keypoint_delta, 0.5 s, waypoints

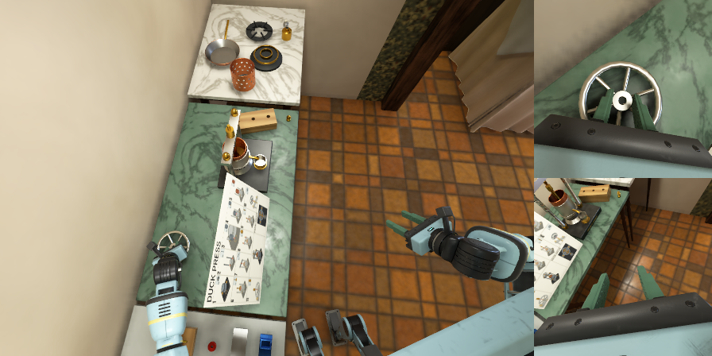R 394 726 158, -34 74 58, 87 1 49, 50. L -386 1019 109, -28 84 48, 87 0 50, 32. Base. Camera 1801, 0 93 37, 100 0 0

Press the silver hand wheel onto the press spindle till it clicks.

R499501499501500502501499502 L500470500474499484530500516 B500500500
